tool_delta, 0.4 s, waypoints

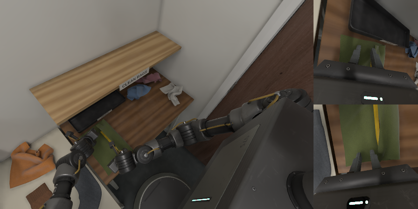R -110 834 206, -31 91 28, 61 -3 79, 26. L -270 833 343, -16 72 67, 68 -42 61, 30. Camera 868, 11 82 56, 99 -13 0

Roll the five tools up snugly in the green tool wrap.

R508489483508501504500 L513496482
